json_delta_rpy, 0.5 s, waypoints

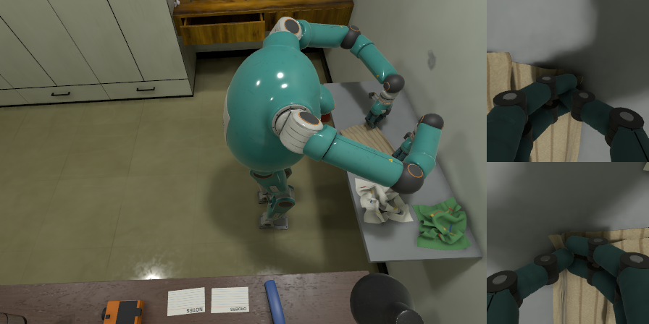R 497 -139 845, -1 0 -100, -94 -33 0, 0, tips 0 -4 141, 12 6 144, -12 6 144. L 434 56 846, 0 -2 -100, 94 34 0, 0, tips 0 0 143, 12 0 145, -12 1 146. Base. Camera -124 -741 1840, -3 53 -85, 100 -2 -5

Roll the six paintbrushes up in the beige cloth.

{"right": {"position": {"x": 5.0, "y": 0.9, "z": 6.6}, "rotation": {"roll": -0.5, "pitch": 0.0, "yaw": -4.4}, "thumb": {"thumb_x": 0.0, "thumb_y": 11.8, "thumb_z": -6.1}, "index": {"index_x": 0.0, "index_y": -11.9, "index_z": -4.9}, "middle": {"middle_x": 0.0, "middle_y": -10.4, "middle_z": -4.8}}, "left": {"position": {"x": 13.8, "y": 3.4, "z": 6.2}, "rotation": {"roll": 0.0, "pitch": 0.4, "yaw": -4.5}, "thumb": {"thumb_x": 0.0, "thumb_y": -15.9, "thumb_z": -10.1}, "index": {"index_x": 0.0, "index_y": 12.7, "index_z": -7.1}, "middle": {"middle_x": 0.0, "middle_y": 15.2, "middle_z": -8.5}}}
